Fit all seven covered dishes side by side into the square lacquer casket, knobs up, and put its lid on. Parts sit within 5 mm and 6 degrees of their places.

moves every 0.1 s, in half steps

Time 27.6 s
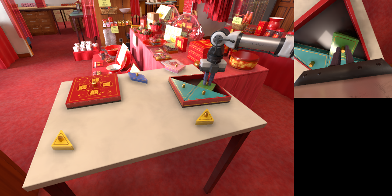C538 R579600410500600500599500488014e644541348

hold
hold
hold
hold
hold
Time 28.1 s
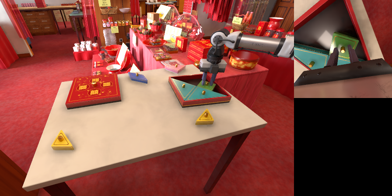C538 R579601410500600500599500488030e644541348

hold
hold
R500472500
R500448497
R495446487500508500500
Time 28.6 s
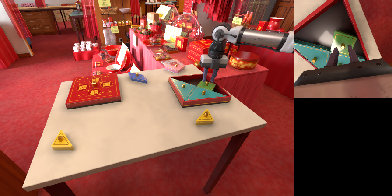C538 R579594410500600500599500487030e644538348

R491462472500516500500
R485480448500530500500e517498490
R477492428500542500500
R468500409500552500500
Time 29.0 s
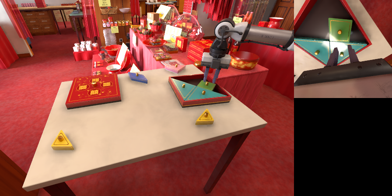C538 R575590397500600501593500463030e647536346

R465502396498560499500
R463500392497562500500
R465500393499562502500
R465500393500562500500
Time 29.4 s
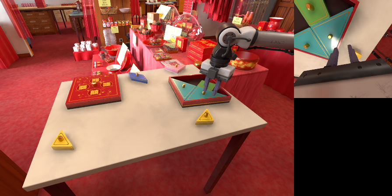C538 R567590375500600501567501426030e651536343

R465500393498562499500
R467502404497556500500e493504510
R473504420497546500500e489510509
R480512442499532502500e490508508
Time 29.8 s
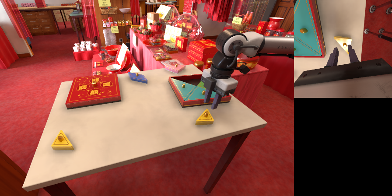C538 R561591356500600501534500406030e650536344

R487522462499522502500
R494526481
R499524494
R500516500500500500500
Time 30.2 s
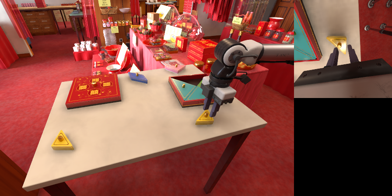C538 R559596352500600500528500404030e649538345

hold
hold
R500500500
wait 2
R499508512
R500514522
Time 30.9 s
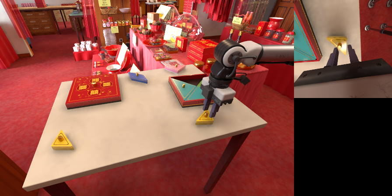C538 R559597353500600500528501404030e649539345

R500520517
R501520506
R500520500
R500520500
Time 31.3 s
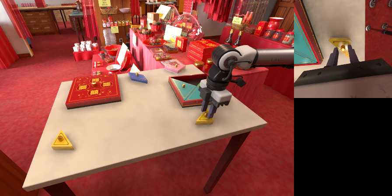C538 R559601355500600500528500404030e649541345

R500512500
hold
hold
R500500500500500500470
hold
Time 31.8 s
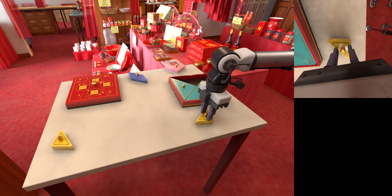C538 R559602355500600500528500404030e649541345

hold
hold
hold
hold
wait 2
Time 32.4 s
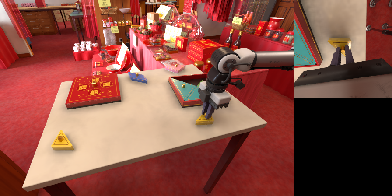C538 R559602355500600500528500404014e649541345

R500474500
R500444503
R502428514500506500500
R503428531498510499500
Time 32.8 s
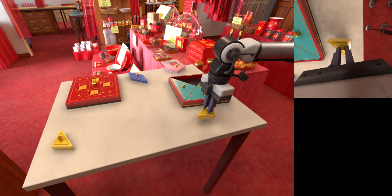C538 R560593356500600501526501404014e649536345

R503444558498518499500e494478505
R506466579500524500500
R506486599500530500500
R507496612501534498500
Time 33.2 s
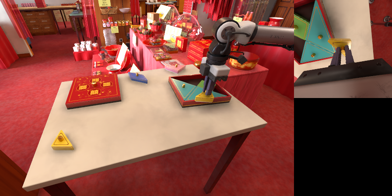C538 R561584372500600499510499400014e647533347

R507502617503536500500
R508502618503536500500
R508500618503536500500
R509500616503536500500
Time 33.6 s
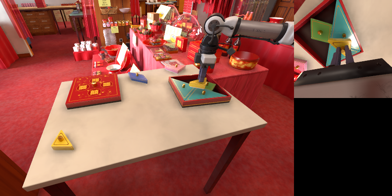C538 R562584397500600499483499402014e639532351

R508504603503532500500
R505508587503526500500
R504518564503518500500
R503528541500512500500
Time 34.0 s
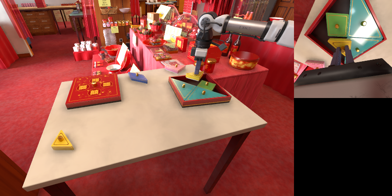C538 R564586416500600500464500407014e630532355

R501530520500506500500
R500526507
R500514500
R501506498
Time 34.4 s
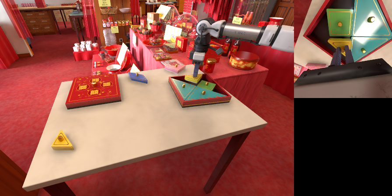C538 R564591418500600500461500408014e629535356

hold
hold
hold
R497504500
R497510500
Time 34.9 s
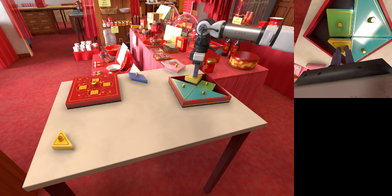C538 R564592418500600500461500408014e629535356

R500516500
R500520500
R501524498
R501526496
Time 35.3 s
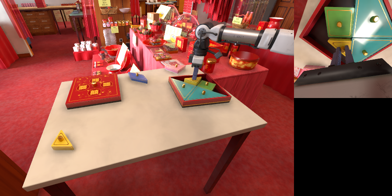C538 R564595418500600500461500408014e629537356

R501522496e504518498
R500516497
R501510498
R500506500
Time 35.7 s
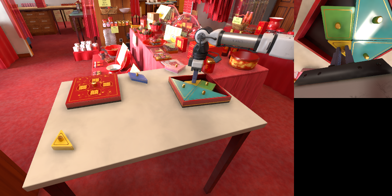C538 R564600418500600500461500408014e629540356

R500502500
hold
hold
R500502500500500500516
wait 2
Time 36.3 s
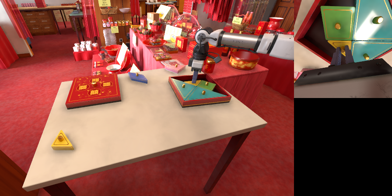C538 R564600418500600500461500408015e629540356

hold
hold
hold
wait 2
R500478500
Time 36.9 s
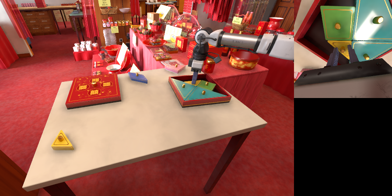C538 R564600418500600500461500408030e629540356

R500456500
R500448500
R500456500
R500474500
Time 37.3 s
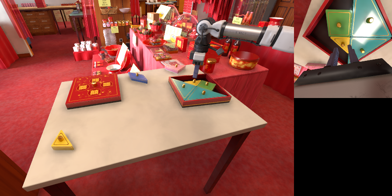C538 R564590418500600500461500408030e629535356

hold
hold
hold
B503502502
B513508509
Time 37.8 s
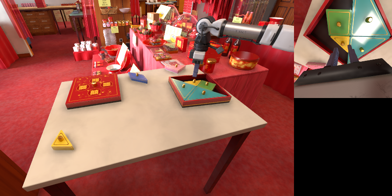C538 R563590418500600500462500408030e629534356

B527516518
B539523526
B546527531
B547529532
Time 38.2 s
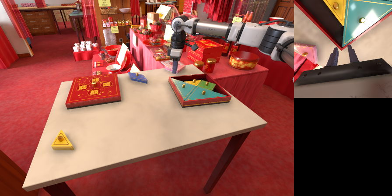C538 R534590430500600500469500405030e608535371

B544527529
B535522524
B523514516
B510505507
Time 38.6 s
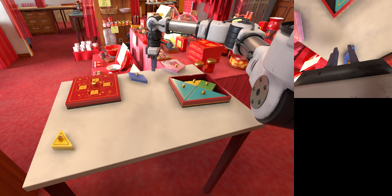C538 R510590437500600500475500403030e584534385

hold
hold
hold
hold
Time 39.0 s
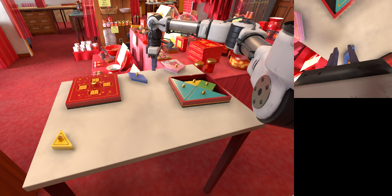C538 R511590437500600500475500403030e584534385

hold
hold
R510500510500508500500
R524500522500518500500
R544500538500532500500
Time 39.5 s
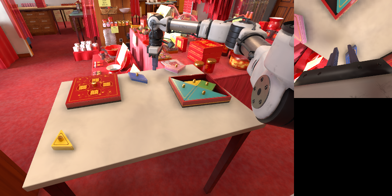C538 R513590439500600500469500405030e585534385

R561500552500544500500
R574500566500556500500
R583500573500562500500
R588500576501566498500
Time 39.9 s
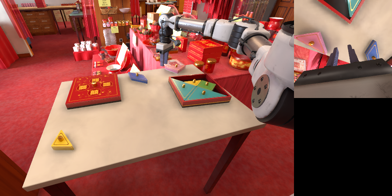C538 R528590452500600499435499424030e587534385

R587500575501564498500
R577500568501558498500
R565502557501548498500
R545512541503534500500
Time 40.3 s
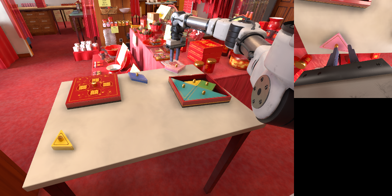C538 R545590467500600499409500458030e584534386

R528524527502522501500
R512528514500510500500
R504522505
R499512502501500498500
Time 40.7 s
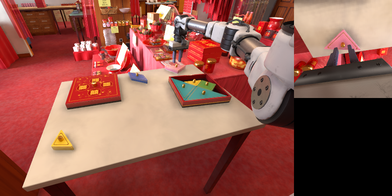C538 R549595470500600499405499468030e581537386

R500506500
hold
hold
R500500500
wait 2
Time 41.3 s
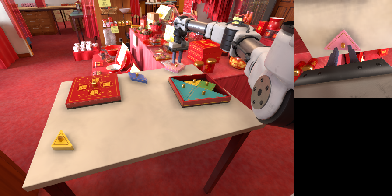C538 R549596470500600500405500468030e581537386

R501516498
R501532496
R501534496
R500522500
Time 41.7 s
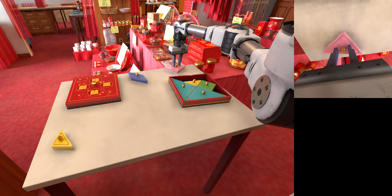C538 R549602470500600500405500468030e582539386

R500510500
R500504500
hold
R500500500502500501470
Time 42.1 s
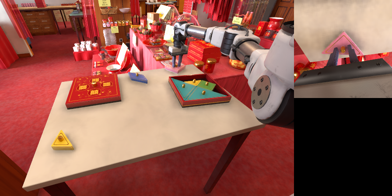C538 R549602470500600500405500468030e582540386

hold
R500500500500500500500
hold
hold
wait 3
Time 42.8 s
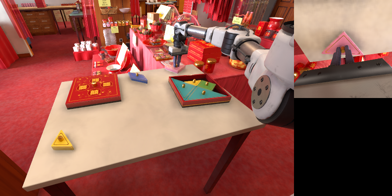C538 R549602470500600500405500468014e582540386

R500474500
R501446498
R506426495500492500500
R510424490500480500500
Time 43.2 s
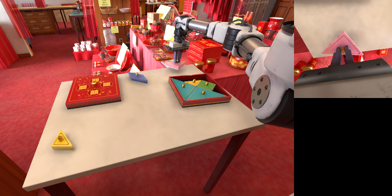C538 R550593469500600500406500466014e584535386

R516442480500464500500
R522466472500452500500
R527484465500440500500
R530496460497432500500
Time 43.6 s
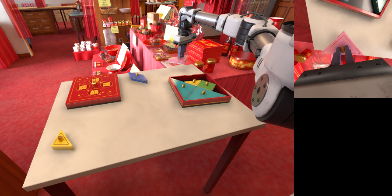C538 R554584464500600501423501436014e594531383

R534500458497428500500
R534500458500428500500
R531500458500428500500
R531500458499428502500
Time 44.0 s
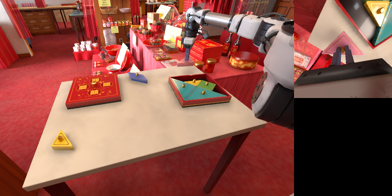C538 R561584455500600501467501406014e606531377

R531500458499428502500e551512469
R534500458500428500500
R534498458498428499500
R534498458498428499500
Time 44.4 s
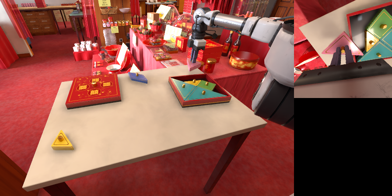C538 R568585446500600501520501402014e617532370

R531498458500428500500
R531500458500428500500
R531500458497428500500
R531500458497430500500
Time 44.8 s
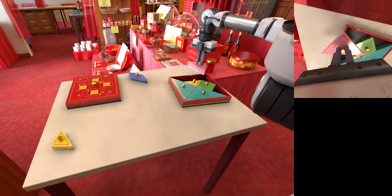C538 R575584437500600500568500427014e626533363

R530502465500436500500
R525506471500446500500
R518518478500462500500
R510528485500476500500
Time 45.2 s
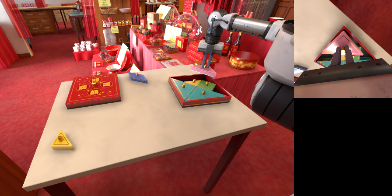C538 R581586430500600500591500459014e632534356

R505528493500488500500
R501522498
R500514500
R500506500
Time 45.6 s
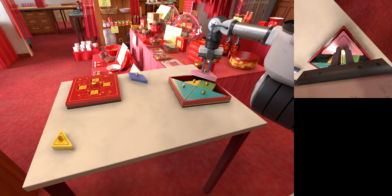C538 R581591429500600500593500464014e632537356

hold
hold
hold
R500504500
R498510499
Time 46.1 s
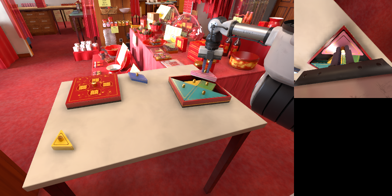C538 R581592429500600500593500464014e632537356

R500518497
R501522498
R502524501
R500524503
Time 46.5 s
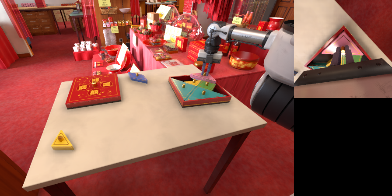C538 R581597429500600500593500464014e633539355

R499520502
R500514500
R502510501
R502506501
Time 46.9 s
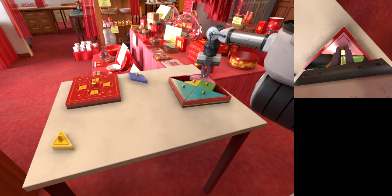C538 R581600429500600500593500464014e632541355

R500502500
hold
hold
R500502500500498500516
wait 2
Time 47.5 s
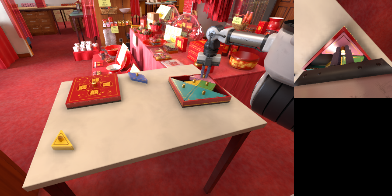C538 R581600429500600500593500464014e632541356

hold
hold
hold
hold
hold
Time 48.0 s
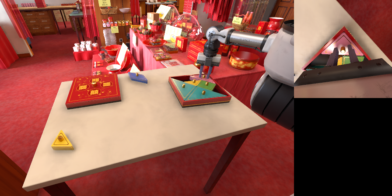C538 R581601429500600500593500464030e632541356

R500472500
R497448500e500480503
R484448501e495480511
R466462503e485488519
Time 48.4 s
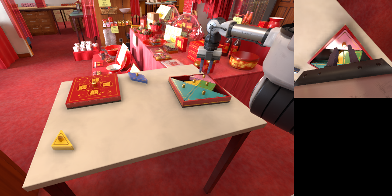C538 R579591430500600500593500464030e632538356

R439480507499502502500e472492534
R414496511
R393502513
R380500514501502498500
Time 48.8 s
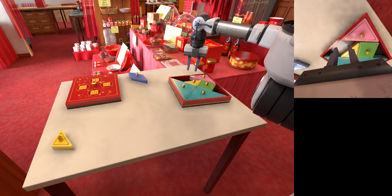C538 R559590432500600500593500463030e623536365

R375500515
R375500515500502500500
R375500515
R375498515
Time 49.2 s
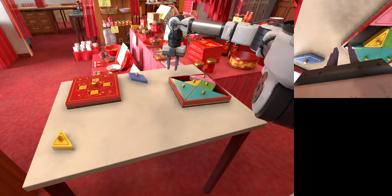C538 R532590435500600500593500462030e605535378

R375498515
R375500515502502501500
R375500515
R376500514
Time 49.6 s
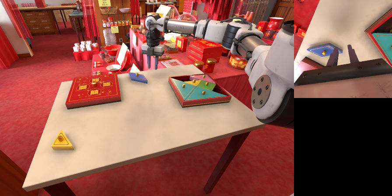C538 R505590439500600500592500461030e582535386

R389500513
R409502512500502500500
R435514509
R458524505
